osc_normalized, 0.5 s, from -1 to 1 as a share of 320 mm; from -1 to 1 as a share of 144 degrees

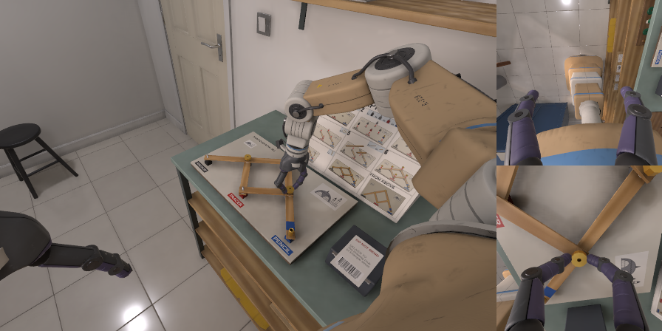R 397 -496 69, 0 0 -100, -22 -98 0, 22, tips 0 -20 146, 0 19 146. L 284 48 350, -1 0 -100, 0 -100 0, 126, tips 0 75 146, 0 -74 147. Base. Head -40 42. Camera 81 -57 642, 57 -48 -67, -64 -77 0

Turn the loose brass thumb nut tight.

[-0.001, 0.001, 0.000, 0.001, 0.001, -0.295, 0.92, 0.000, 0.017, -0.007, 0.000, -0.014, -0.004, 0.000, 0.000, 0.000, 0.000, 0.000, 0.000, -1.00, 0.000, 0.000, 0.000, 0.000, 0.000, 0.000, 0.000, 0.000, 0.000, 0.000, 0.000]
